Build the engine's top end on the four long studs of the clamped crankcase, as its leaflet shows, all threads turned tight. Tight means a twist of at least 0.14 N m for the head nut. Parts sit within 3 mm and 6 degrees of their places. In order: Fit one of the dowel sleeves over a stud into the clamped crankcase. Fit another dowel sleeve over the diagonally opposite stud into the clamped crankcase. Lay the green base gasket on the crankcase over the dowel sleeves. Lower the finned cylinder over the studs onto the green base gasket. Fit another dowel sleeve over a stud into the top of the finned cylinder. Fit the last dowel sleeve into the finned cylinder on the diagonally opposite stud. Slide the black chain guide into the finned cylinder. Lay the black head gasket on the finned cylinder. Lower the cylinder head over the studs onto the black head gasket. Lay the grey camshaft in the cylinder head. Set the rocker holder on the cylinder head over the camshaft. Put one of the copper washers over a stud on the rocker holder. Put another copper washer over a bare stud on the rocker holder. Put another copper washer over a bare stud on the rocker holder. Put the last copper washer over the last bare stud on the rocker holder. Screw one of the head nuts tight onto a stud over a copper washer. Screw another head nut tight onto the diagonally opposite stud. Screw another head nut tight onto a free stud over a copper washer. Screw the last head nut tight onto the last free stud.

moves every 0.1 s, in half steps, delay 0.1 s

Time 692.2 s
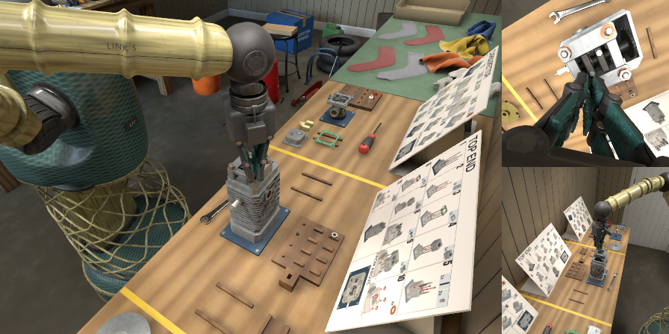C541 R494604370500600500599500513006e380522339

R500500502498604500500
R500500502498580500500e502464542
R500500502500538502500
hold
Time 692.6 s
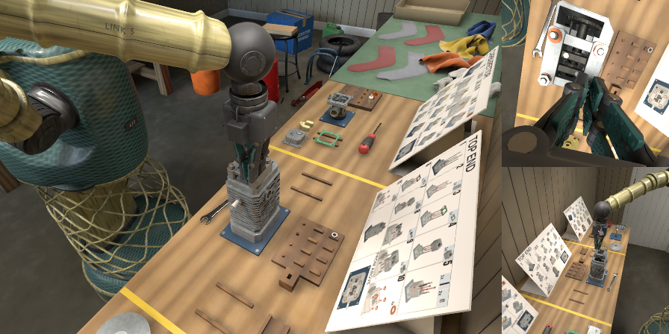C541 R494604370500600500582500442006e380513350

R500498502500500500500
hold
hold
R500500502500498500515
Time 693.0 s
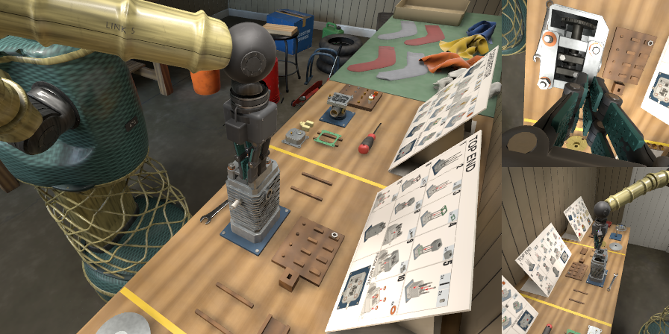C541 R494604370499600500579501439006e380512350

R500500502500490500500
R500500502500456500500
R500500500500418500500e498536458
R500500498500400500500e500550446
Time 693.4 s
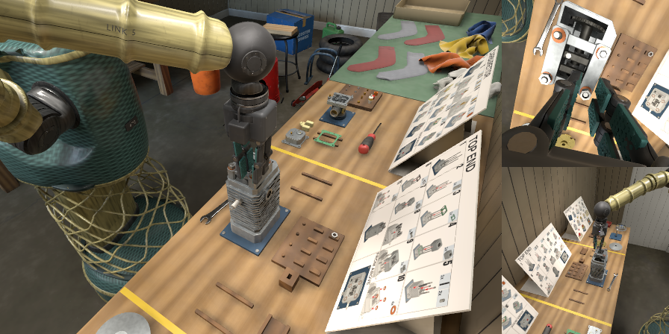C541 R494604370499600500591501459021e380514348

R500502500500392500500
R500500502500390500500e503548452
R500498502500390500500
R500500500500390500500e504548460
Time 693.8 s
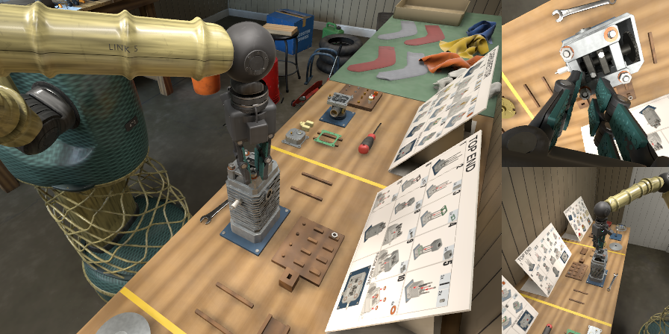C541 R494604370500600500592500539021e381524337

R500502500500392500500
R500500500500394500500e505544468
R500500502500394500500
R502502502500394500500e509538475
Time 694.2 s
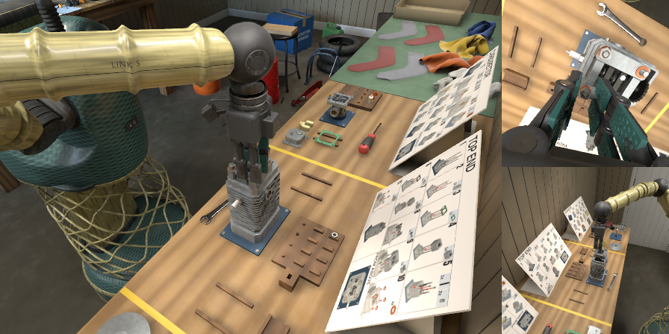C541 R494604370500600500534500594021e381534329

R502500502500394500500
R500500500500394500500e508536479
R500500502500394500500
R500500500500394500500e508534481
